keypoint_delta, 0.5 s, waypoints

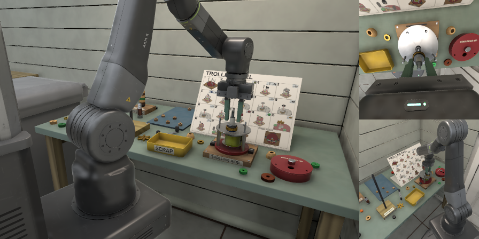R 186 269 796, 0 100 0, 90 -1 -44, 30. Base. Camera 417, 1 33 94, 100 -2 0

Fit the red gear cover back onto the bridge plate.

R502456498496500503505500498 B500500500
